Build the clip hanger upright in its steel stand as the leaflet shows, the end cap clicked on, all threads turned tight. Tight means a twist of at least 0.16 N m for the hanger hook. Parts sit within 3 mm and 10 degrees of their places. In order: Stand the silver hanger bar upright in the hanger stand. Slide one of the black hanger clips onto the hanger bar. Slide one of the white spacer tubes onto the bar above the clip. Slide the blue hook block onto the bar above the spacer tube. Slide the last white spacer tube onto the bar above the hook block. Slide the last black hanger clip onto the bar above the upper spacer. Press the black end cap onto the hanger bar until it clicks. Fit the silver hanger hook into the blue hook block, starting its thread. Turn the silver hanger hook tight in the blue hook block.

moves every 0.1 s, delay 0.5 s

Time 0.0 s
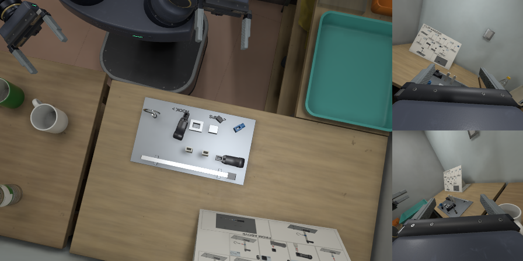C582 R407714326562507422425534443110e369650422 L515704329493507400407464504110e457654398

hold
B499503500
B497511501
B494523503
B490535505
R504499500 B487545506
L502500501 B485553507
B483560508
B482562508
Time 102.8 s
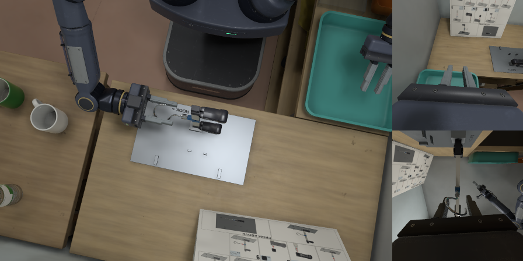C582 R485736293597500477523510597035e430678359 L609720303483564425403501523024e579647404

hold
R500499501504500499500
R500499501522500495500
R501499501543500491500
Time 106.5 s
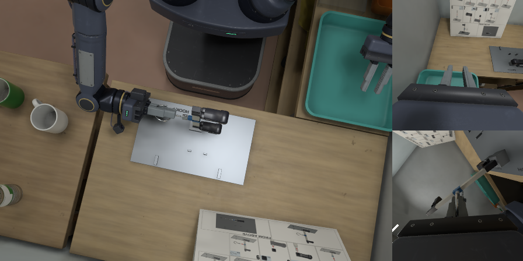C582 R485736293597500477513582555003e444675352 L609720303483564425403501523024e579647404

R500499501500500499540
R500500501500500500528
R499500501
hold
R500499501
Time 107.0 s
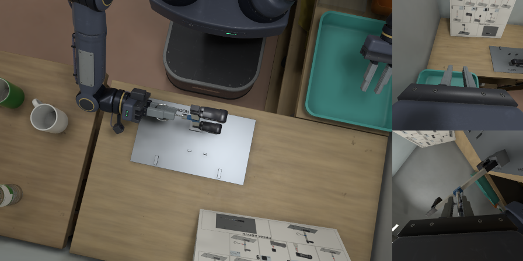C582 R485736293597500477513582555027e444675353 L610720303483564425403501523024e579647404

R500499501496500500500
R500499501477500504500
R500500501456500509500
R500500501445500512500e498501500
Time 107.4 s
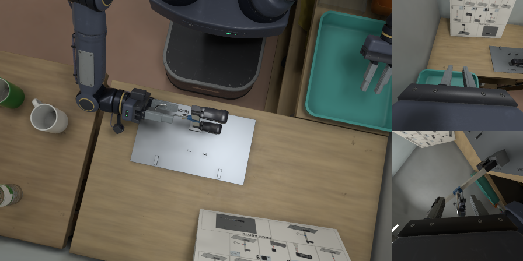C582 R485736293597500477513582556063e444675352 L610720303483564425403501523024e579647404

R500499501444500512500
R500499501443500512500
R500499501444500512500
R500500501443500512500e498500501
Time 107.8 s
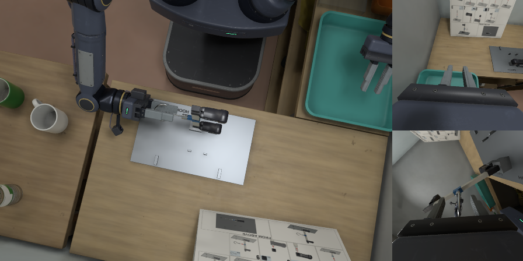C582 R485736293597499477511589545063e443675353 L610720303483564425403501523024e579647404

R500500501444500512500
R500500501444500512500
R499499500444500512500
R500499501443500512500e497500501
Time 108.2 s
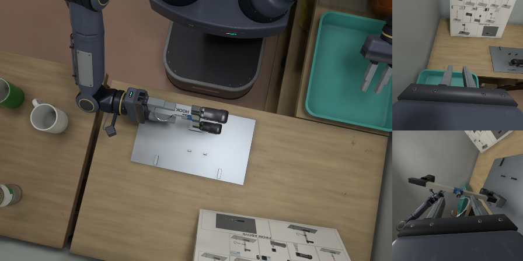C582 R485736293598499478494595468063e442676353 L610720303483564425403501523024e579647404

R500500501444500512500
R501500501444500512500
R500499500444500512500
R500499501445500512500
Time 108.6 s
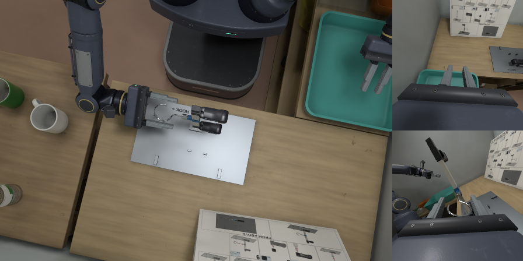C582 R485736293598500479479529407063e440676354 L610720303483564425403501523024e579647404

R500499501444500512500e497501502
R500499501444500512500
R499499501443500512500
R499499501444500512500
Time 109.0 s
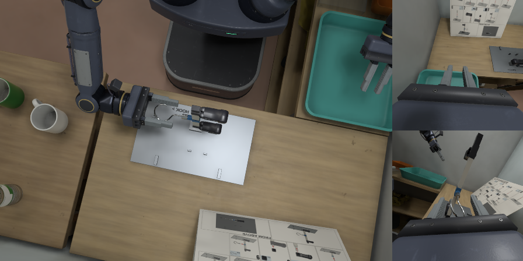C582 R485736292598500478481457412063e438676355 L610720303483564425403501523024e579646404

R500498501444500512500e496501502
R500498501444500512500
R500499501444500512500
R500500501444500512500
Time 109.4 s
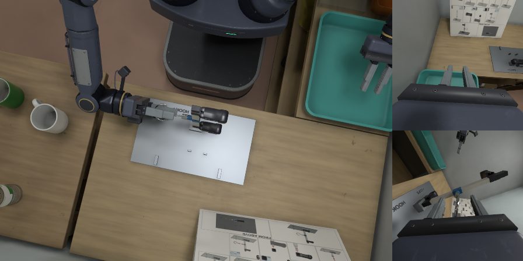C582 R485736292598501478496402481063e436676356 L609720303483564425403501523024e579647404

R500499501443500512500e495501502
R500499502444500512500
R500499501448500511500
R500499501468501507500
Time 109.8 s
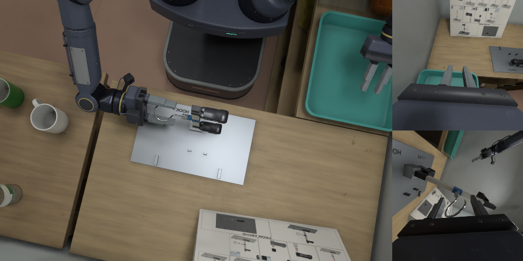C582 R485736292597500478513419557063e434677357 L610720303483564425403501523024e579647404

R500499501486501503500
hold
R500500501500500500460
R500500501500500500460
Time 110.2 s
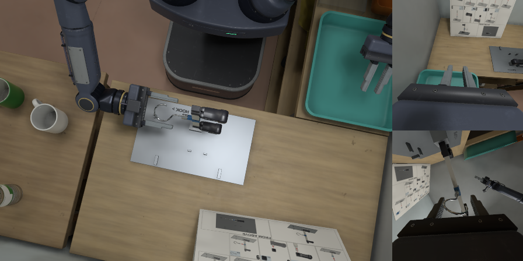C582 R485736293597500478522488597063e431678358 L610720303483564425403501523024e579647404

R500500501500500500460
R500499501
hold
R500499501500500500460
R500499501500500500467
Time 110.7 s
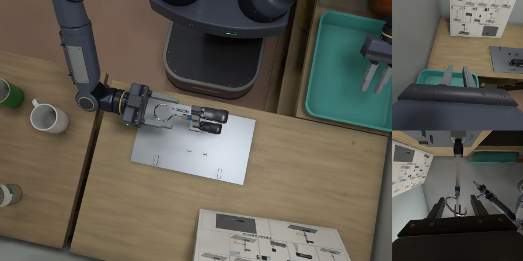C582 R485736293597500477523510597063e429678359 L609720303483564425403501523024e579647404

hold
hold
hold
hold
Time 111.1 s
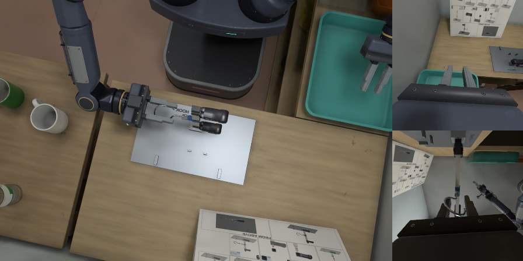C582 R485736293597500477523510597026e429678359 L609720303483564425403501523024e579647404

hold
R500499501504500499500
R500500500523500495500
R501500500543500491500e508498496
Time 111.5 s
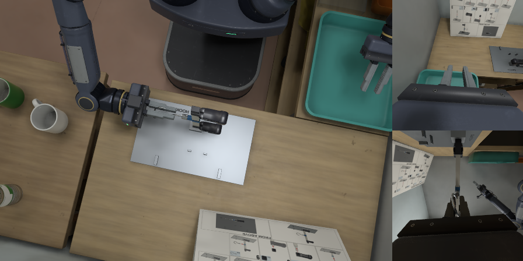C582 R485736293597500477523510597004e429678359 L609720303483564425403501523024e579647404

R501500501553499489500
R501500501556499488500
R500500501555500488500
R500499501555500489500e508497497
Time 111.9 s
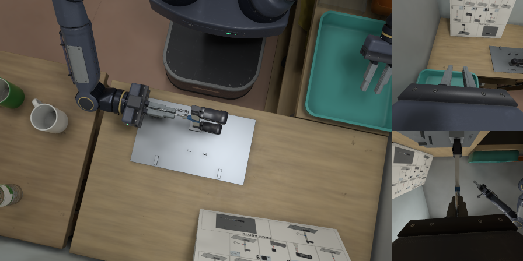C582 R485736293597500477523507597003e429678359 L609720303483564425403501523024e579647404

R500499501557500488500
R500499501556500488500
R500500501555500488500
R500499501556500487500e507500495
